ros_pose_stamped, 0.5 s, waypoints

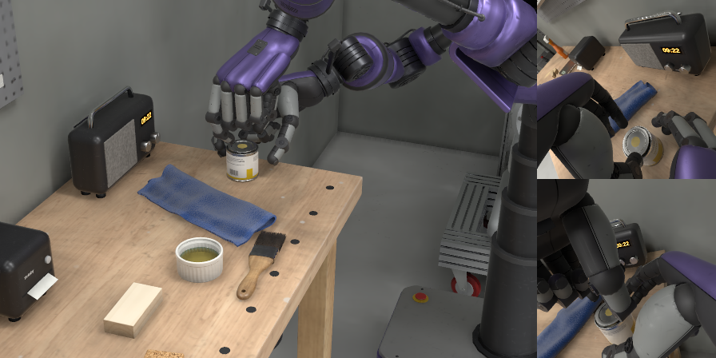R 634 367 54, 5 81 -59, 100 -6 0, 105, tips 26 17 218, 41 147 220, 11 148 219, -17 71 116, -37 68 104. L 634 390 104, -1 0 -100, -48 -88 0, 34, tips 27 -40 206, 27 -124 207, 11 -76 130, -17 -70 116, -38 -68 104. Camera -31 2022 940, 31 -82 -48, -94 -35 0
right_pose: {position: {x: 0.6343, y: 0.3671, z: 0.0539}, orientation: {x: -0.650, y: -0.610, z: -0.330, w: 0.312}}
right_gripper: {position: 0.1048}
right_thumb: {thumb_x: 0.0263, thumb_y: 0.0166, thumb_z: 0.2181}
right_index: {index_x: 0.0414, index_y: 0.1474, index_z: 0.2195}
right_middle: {middle_x: 0.0113, middle_y: 0.1478, middle_z: 0.2195}
right_ring: {ring_x: -0.0173, ring_y: 0.0706, ring_z: 0.1158}
right_little: {little_x: -0.0373, little_y: 0.0682, little_z: 0.1043}
left_pose: {position: {x: 0.6344, y: 0.3898, z: 0.1041}, orientation: {x: 0.968, y: -0.249, z: -0.002, w: 0.001}}
left_gripper: {position: 0.0343}
left_thumb: {thumb_x: 0.0268, thumb_y: -0.0398, thumb_z: 0.2057}
left_index: {index_x: 0.0268, index_y: -0.1243, index_z: 0.2073}
left_middle: {middle_x: 0.0110, middle_y: -0.0762, middle_z: 0.1298}
left_ring: {ring_x: -0.0173, ring_y: -0.0705, ring_z: 0.1157}
left_little: {little_x: -0.0377, little_y: -0.0684, little_z: 0.1045}

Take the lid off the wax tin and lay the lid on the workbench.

right_pose: {position: {x: 0.6355, y: 0.3867, z: 0.0453}, orientation: {x: -0.650, y: -0.608, z: -0.332, w: 0.312}}
right_index: {index_x: 0.0413, index_y: 0.1468, index_z: 0.2194}
right_middle: {middle_x: 0.0113, middle_y: 0.1479, middle_z: 0.2195}
right_ring: {ring_x: -0.0174, ring_y: 0.0708, ring_z: 0.1151}
right_little: {little_x: -0.0368, little_y: 0.0682, little_z: 0.1043}
left_pose: {position: {x: 0.6347, y: 0.3897, z: 0.1040}, orientation: {x: 0.968, y: -0.249, z: -0.003, w: 0.002}}
left_gripper: {position: 0.0350}
left_thumb: {thumb_x: 0.0267, thumb_y: -0.0396, thumb_z: 0.2059}
left_index: {index_x: 0.0267, index_y: -0.1245, index_z: 0.2074}
left_middle: {middle_x: 0.0110, middle_y: -0.0754, middle_z: 0.1299}
left_ring: {ring_x: -0.0171, ring_y: -0.0705, ring_z: 0.1161}
left_little: {little_x: -0.0371, little_y: -0.0691, little_z: 0.1042}
